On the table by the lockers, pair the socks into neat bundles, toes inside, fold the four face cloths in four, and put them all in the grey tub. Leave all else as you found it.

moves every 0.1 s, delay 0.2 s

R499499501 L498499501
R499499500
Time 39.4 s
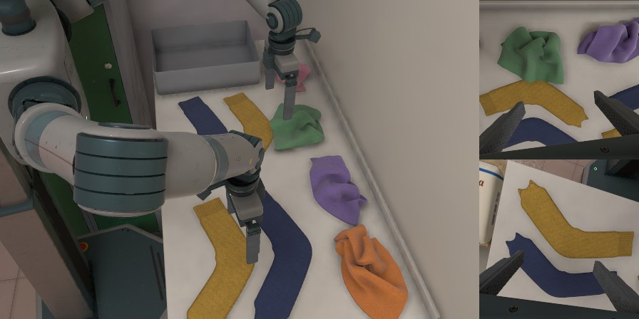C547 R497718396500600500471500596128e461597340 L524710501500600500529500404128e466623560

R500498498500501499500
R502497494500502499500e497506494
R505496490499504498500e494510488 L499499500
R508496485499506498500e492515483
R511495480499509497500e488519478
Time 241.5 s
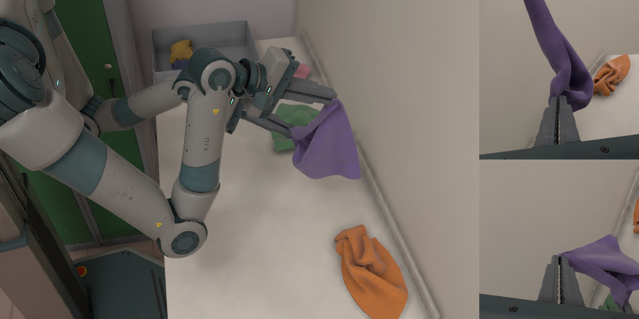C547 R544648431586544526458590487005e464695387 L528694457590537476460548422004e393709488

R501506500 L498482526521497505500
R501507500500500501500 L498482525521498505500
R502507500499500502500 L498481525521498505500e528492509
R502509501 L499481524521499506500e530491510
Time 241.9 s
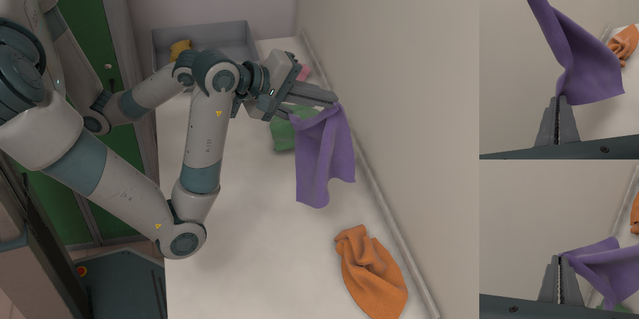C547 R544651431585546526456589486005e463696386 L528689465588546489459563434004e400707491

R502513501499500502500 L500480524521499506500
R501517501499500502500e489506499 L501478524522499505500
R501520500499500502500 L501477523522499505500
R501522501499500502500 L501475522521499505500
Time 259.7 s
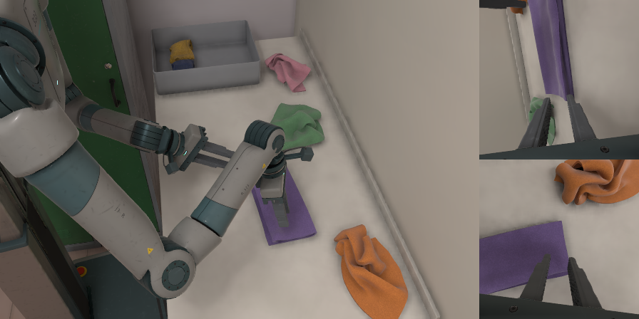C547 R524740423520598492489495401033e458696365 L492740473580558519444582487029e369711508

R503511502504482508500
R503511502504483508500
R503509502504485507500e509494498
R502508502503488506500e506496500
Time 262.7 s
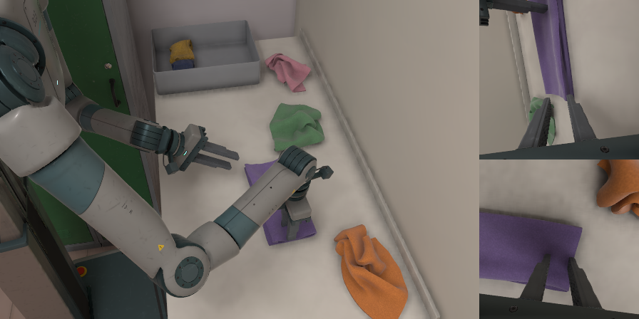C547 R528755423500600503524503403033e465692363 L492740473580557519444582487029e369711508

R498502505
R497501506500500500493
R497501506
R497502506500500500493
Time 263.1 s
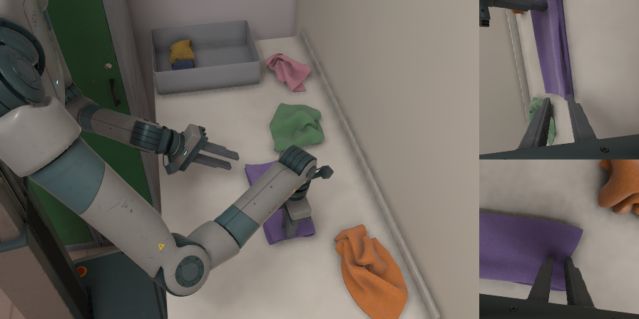C547 R527755424499600503524503403021e466692364 L492740473580557519444582487029e369711508

R497502506500500500493
R497502506500500500495
R497502505
hold
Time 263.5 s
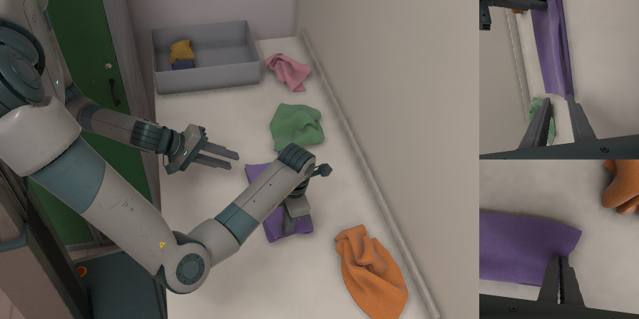C547 R527755425499600503524503403005e466692365 L492740473580557519444582487029e369711508

R498501503
hold
R498502502
hold
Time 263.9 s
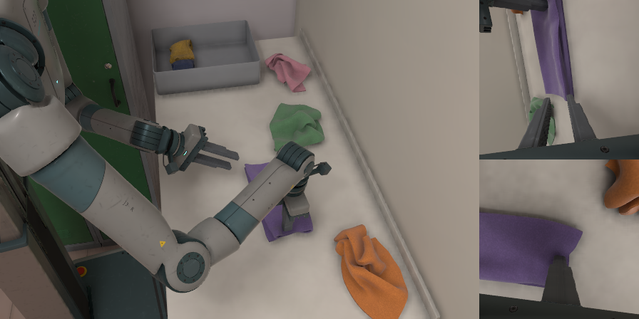C547 R527755426500600503524503403000e466692366 L492740473580558519444582487029e369711508

hold
R498495501501500500510
R498489501501500500530
R499485501500500500500
R500484500499500500525
R500485500498500500500
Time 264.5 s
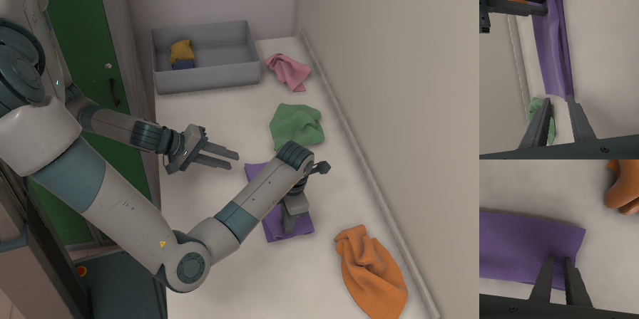C547 R526754427499600503524503403031e466692365 L492740473580558519444582487029e369711508

R499488500498500500500
hold
hold
hold
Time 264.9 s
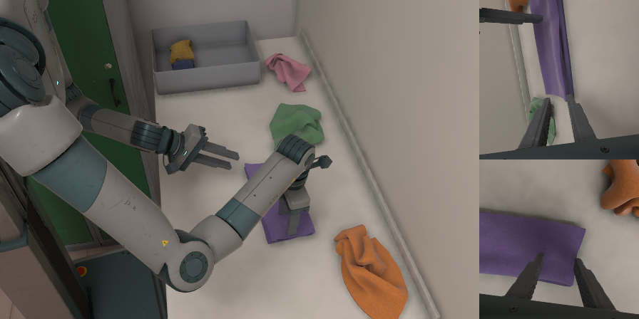C547 R527749426499600501524501403056e468691365 L492740473580557519444582487029e369711508

hold
R499502501499500499500
R499506501
R499511502
R498513502
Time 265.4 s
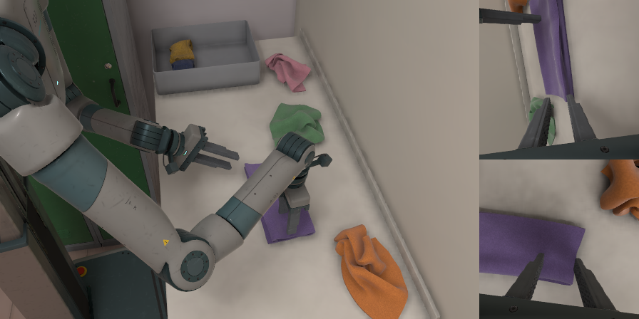C547 R527749426500600501524501403056e468691365 L492740473580558519444582487029e369711508

R498512502
R499509502
R499505501
hold
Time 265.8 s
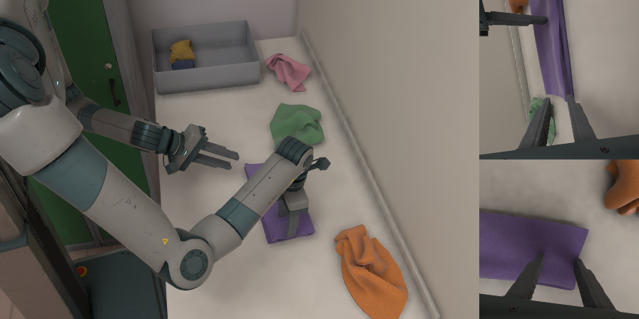C547 R527753427500600500524500403056e467691366 L492740473580558519444582487029e369711508

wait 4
R500500500
hold
hold
hold
R499500500
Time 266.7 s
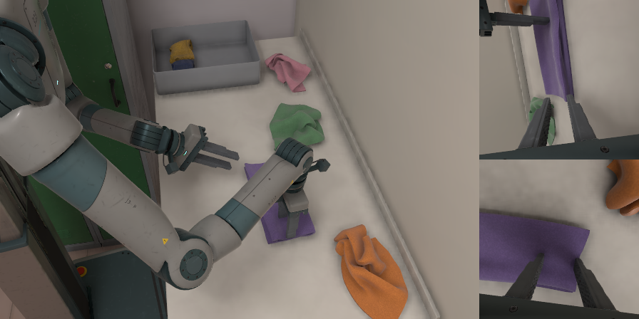C547 R527755427500600500524500403056e467691366 L492740473580558519444582487029e369711508

R499501500
hold
R499501500499500499500
R499501501499500499493
R498502503
R498502504500500500493
R498501506
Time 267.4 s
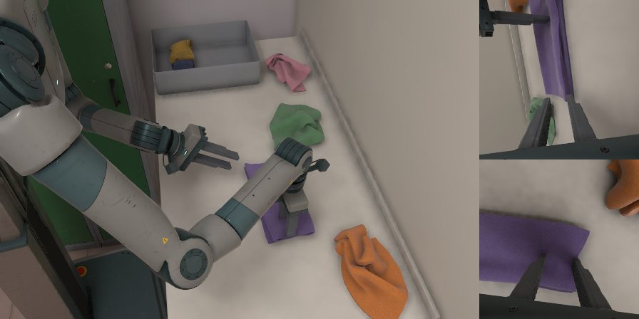C547 R527755427501600500524499403049e467691367 L492740473580557519444582487029e369711508

R497501506500500500492
R497502506
R497502505500500500493
R497502506
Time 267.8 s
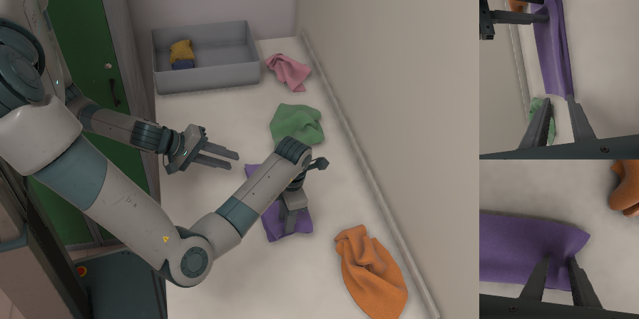C547 R526755429501600500524500403034e467692368 L492740473580558519444582487029e369711508

R497502506500500500493
R497502506
R496502506500500500493
R496502506
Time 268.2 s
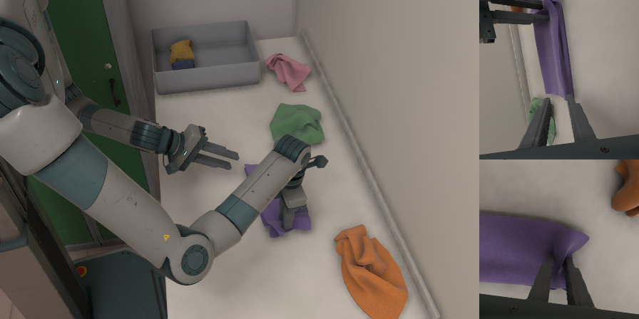C547 R526755431501600500524499403021e467692369 L492740473580557519444582487029e369711508

R496502506500500500493
R496502507500500500493
hold
R497502504
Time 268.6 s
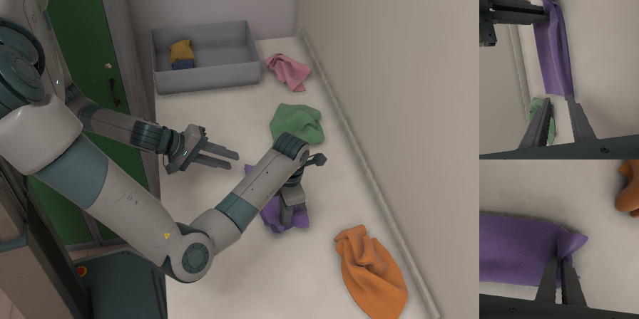C547 R526755432501600499524499403009e467692370 L492740473580557519444582487029e369711508

hold
hold
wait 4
R497496503501500498500
R497489505501500496500
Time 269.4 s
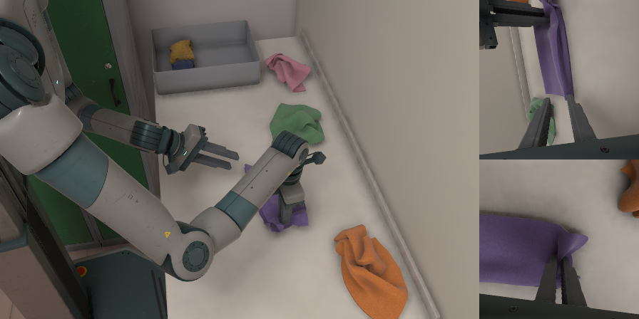C547 R525755433501600499524499403009e467692371 L492740473580557519444582487029e369711508

R496481509501500492500
R496473511501500490500
R494469515500500489500
R494468517499500488500
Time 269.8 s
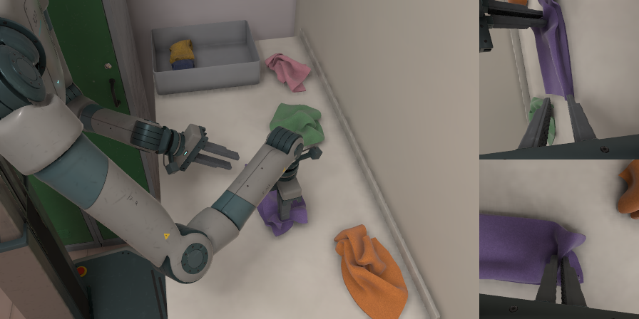C547 R525751435506600500524499403008e466692370 L492740473580558519444582487029e369711508

R493469521497501488500
R493470522495501488500e502501523
R492474525493502490500
R492479527491503492500
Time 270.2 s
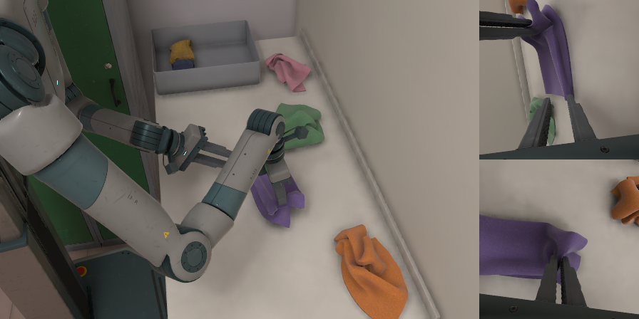C547 R523740442521598497523492403008e466693373 L492740473580558519444582487029e369711508

R491483531489503493500
R490487533488503494500
R489494534487503496500
R490500533487503497500
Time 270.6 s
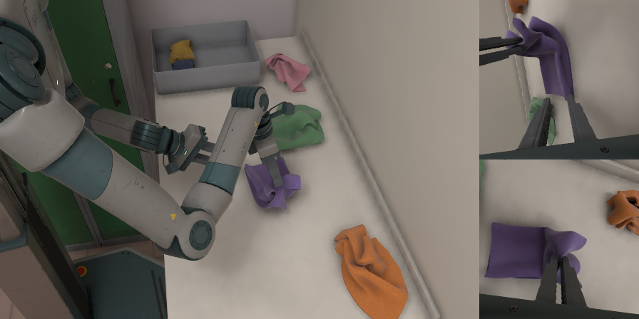C547 R521735450528595487519481404008e468693382 L492740473580557519444582487029e369711508

R490509531486503498500
R490516529487503499500
R491521526489503500500
R492523522491502501500
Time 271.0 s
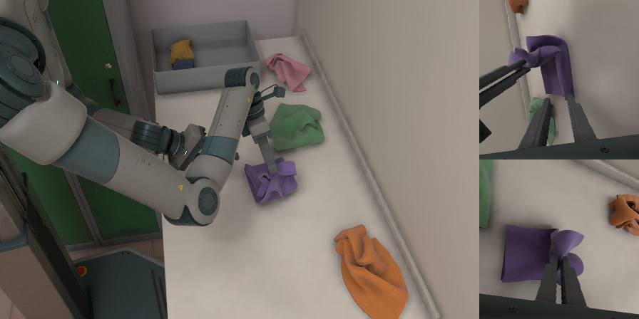C547 R518737462530590470515464408008e470689403 L492740473580558519444582487029e369711508

R494524518493501502500
R495524514494501502500
R496521509
R497516506498500501500
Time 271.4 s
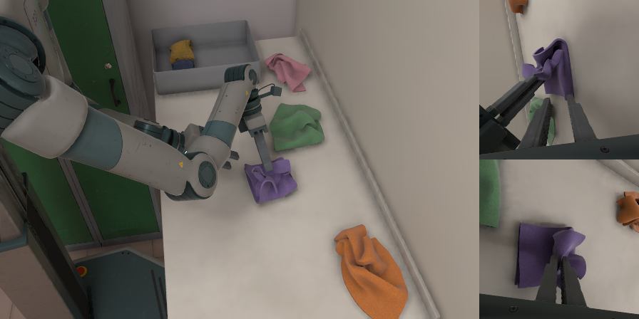C547 R517744468528588461514456411008e468687414 L492740473580558519444582487029e369711508

R498509503
hold
hold
hold
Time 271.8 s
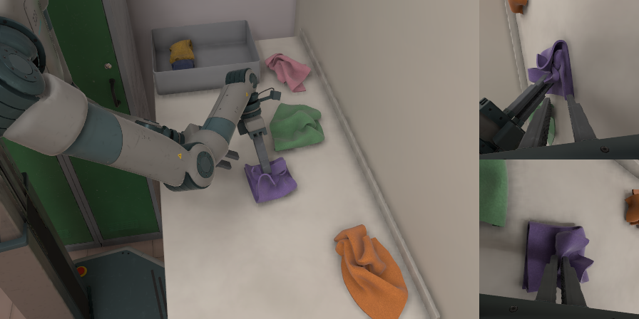C547 R516749470526587458514454412008e467686419 L492740473580558519444582487029e369711508

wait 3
R500500499
hold
R500499498
hold
hold
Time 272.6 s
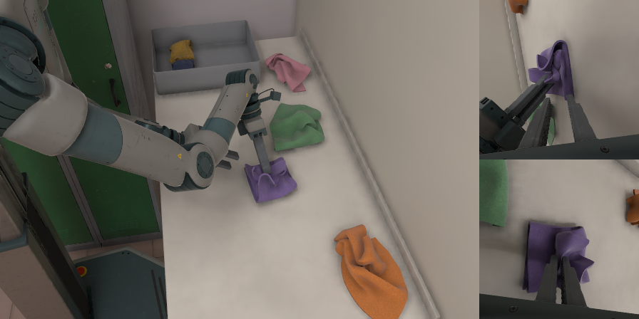C547 R516749470526587459514454412008e467686419 L492740473580558519444582487029e369711508

hold
hold
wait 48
R498498506505499501522
R496497512511499503536
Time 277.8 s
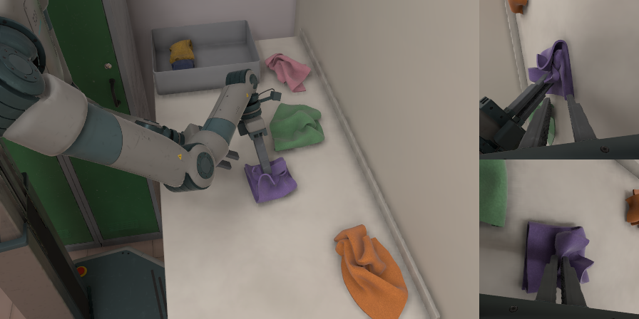C547 R516749470526587459514454412008e467686419 L492740473580558519444582487029e369711508

R494496516514498504500e496507489
R494495517515498504506e495508489
R494493518514497504500
R495491518513498504500
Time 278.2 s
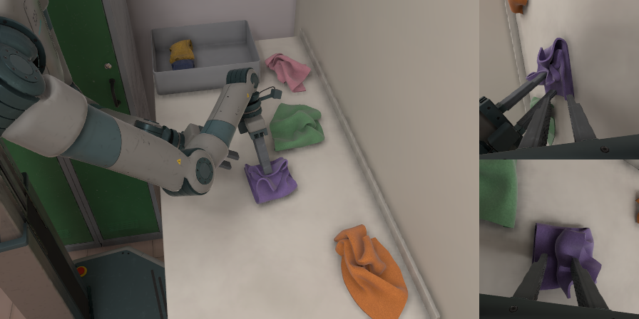C547 R515748475524593471517467407050e466688416 L492740473580558519444582487029e369711508

R494490517512498503500
R494489516511498502500
R494486515509498501500
R496484513509498499500
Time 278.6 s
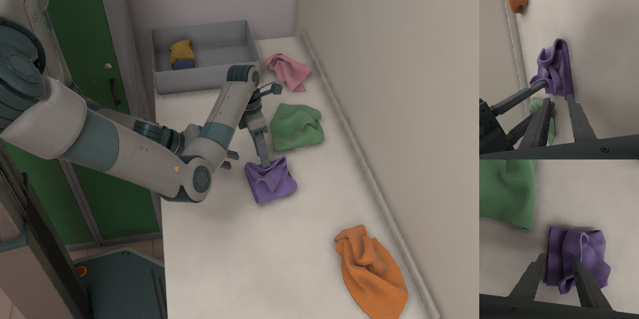C547 R514746480521596484520479404050e465689414 L492740473580558519444582487029e369711508

R497482510508498499500
R497482505508499499500
R498481502508499498500
R499480500508499498500
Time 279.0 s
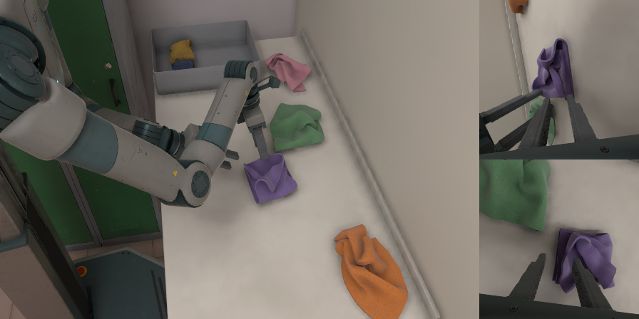C547 R513741484522597494522489403050e465690412 L492740473580557519444582487029e369711508

R499479499508498497500
R499479499507498497500
R499485499
hold
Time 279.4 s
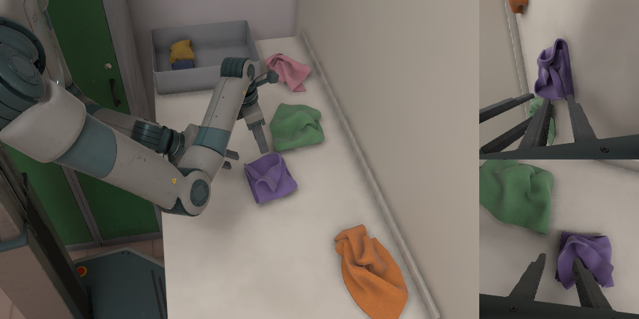C547 R512734485526597504524498403050e465692406 L492740473580558519444582487029e369711508

R499497500501500500500
hold
hold
hold
R502496491501502500500
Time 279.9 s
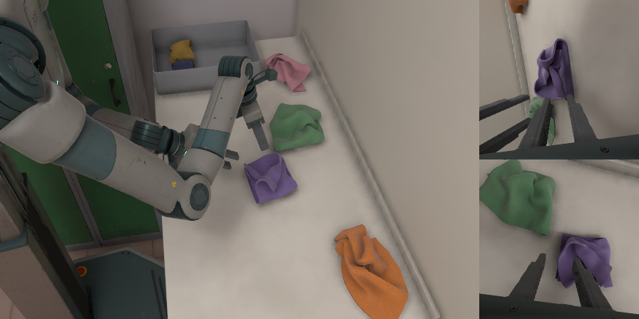C547 R512732485526596506524500403050e465692405 L492740473580558519444582487029e369711508

R505492481503504500500e499504486 L500498499500500501500
R510488467505507501500e498506474 L500496499
R513485456507509502500e498507466 L501495499500499502500
R516484450507511502500e499507461 L501494499500499502500
R516484447507513502500e498506461 L502494499499499503500
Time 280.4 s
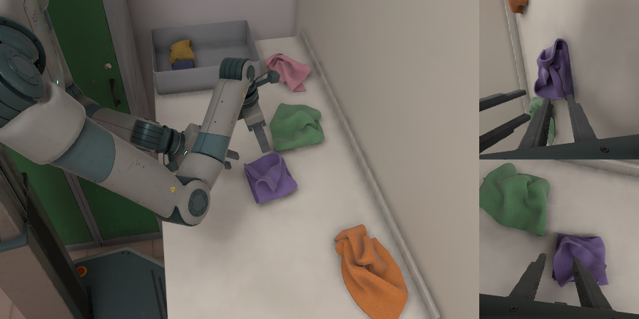C547 R514729478526596509519504402050e464694398 L492739473579558519443581487029e370711508

R516485446506514502500e497505462 L502494499499499503500
R515486446506515502500e496504463 L502494499499499503500
R515489446505515502500e495503465 L502494499499499503500
R515490445504516502500e494503466 L502494498499499503500
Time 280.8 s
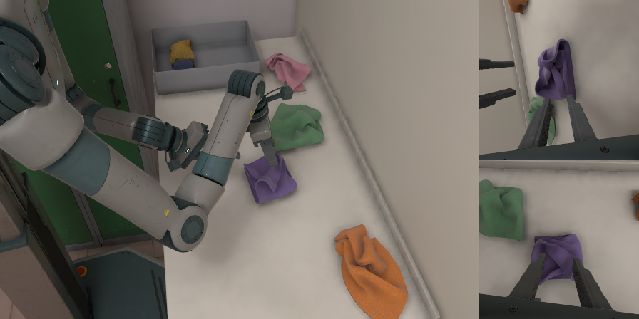C547 R519725463526596513507511401050e463696388 L493738472577561519441580485029e372711507

R514492442504517501500e491502465 L502494498499499503500
R513493440503518500500e489503464 L502494498499499503500
R511494437503519499500e486503463 L502493499499499503500
R510495435502521498500e484503463 L503493499499499503500
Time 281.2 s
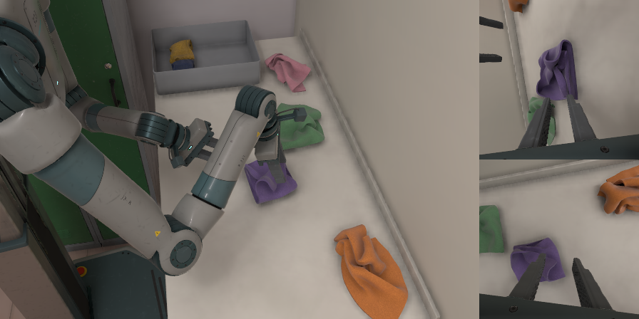C547 R524721442526595514486518403050e459697373 L494736472575564519438577484029e375711505

R508495435502522497500e482503465 L503493499499499503500
R506496439502522497500e481503469 L503493498499499503500
R504496446502521498500e482503476 L503494499499498504500
R503497454503520499497e484503483 L503494499499498504500
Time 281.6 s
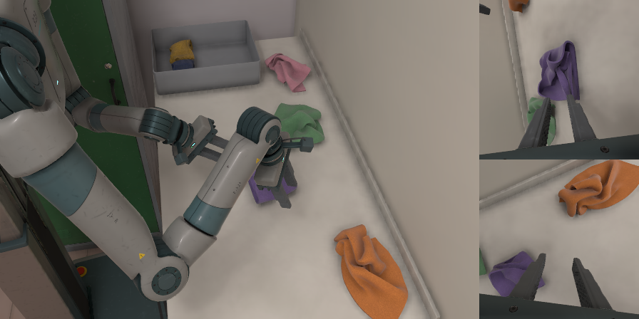C547 R527720423530595511467521408050e454698363 L495734471572566519436575483029e378711503

R501498464504519500500 L503496499499498503500
R500499472505518502497 L503496498499498503500
R499499477507516503500 L502497499499498503500
R498499480509515505497 L502496498499498503500
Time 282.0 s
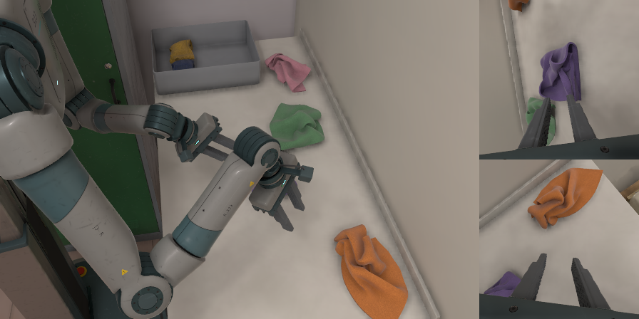C547 R528719406534594507445526421044e447700356 L497732471569570520433572480029e382711500

R498500482511514506500 L502497499499498503500
R498500483512514507497e495500495 L503497498499498503500
R498501485514513508500e497497487 L503497499499498503500
R498501486515512509496e499493479 L503497498499498503500
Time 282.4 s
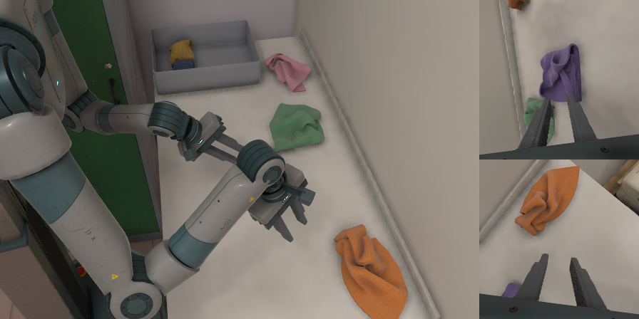C547 R527719400531594511432530433041e444701356 L497732470566572521431569478029e384711498

R498502488517511510500e499490472 L502497498
R498502490518510510500e499488468 L501498498499498502500
R498502493518509510500e498488468 L501498498499498502500
R498501495517508509497e498489473 L501498498499498502500
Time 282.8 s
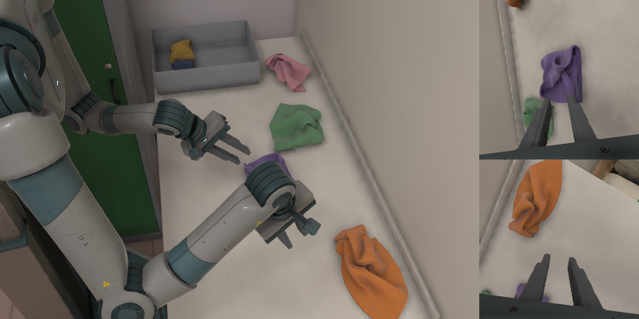C547 R527720395524594523420533449034e443699350 L499731469563574522429567476029e387710495

R498501498514507508500e498493483 L501499499499499502500
R498500499511505506500 L501499500499499501500
hold
R498499501
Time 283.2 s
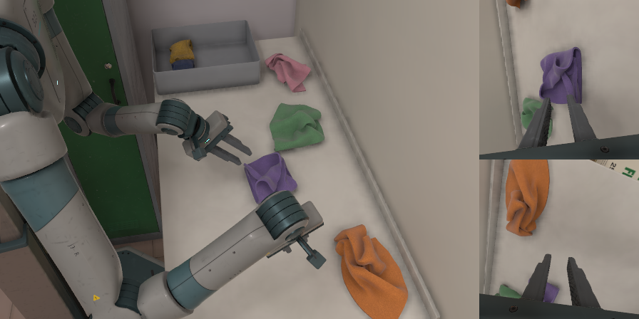C547 R527721392518590539413533464031e442696341 L499731468561576522428565474029e389710493

hold
hold
R499499501500500500500
hold
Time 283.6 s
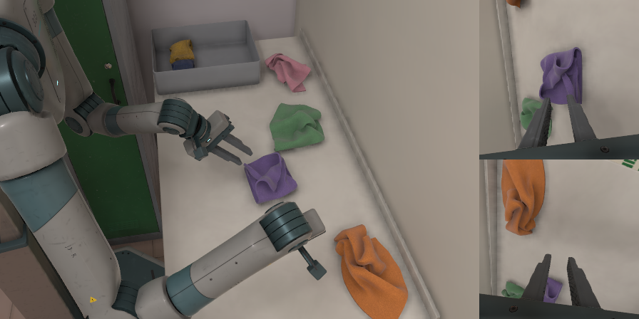C547 R527722392516588544411532468031e441696340 L500731468560577522428564473029e390710493

Le507499509
Le517498525
Le526495540
Le532492547
Le535488548
Le537485546
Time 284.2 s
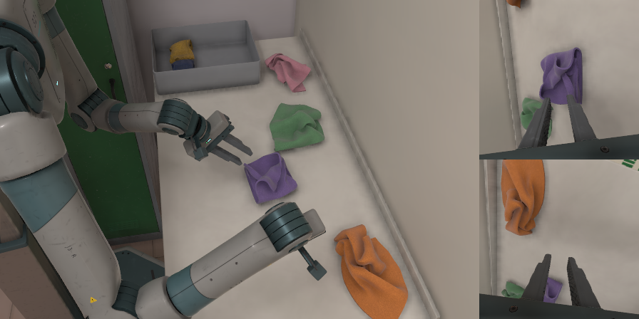C547 R527722392516588544411532468031e441696340 L500730468561576522429565473029e397709503

Le538482544
Le539479541
Le539476538
Le540474535
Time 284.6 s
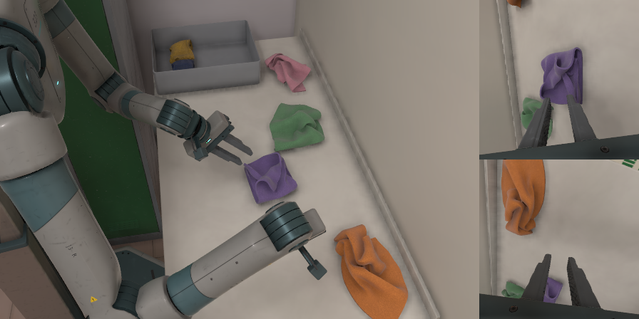C547 R527722393516588544411532468031e441696340 L500731468561576522429565474029e409703517

Le540472532
Le541470528
Le540468525
Le540467522
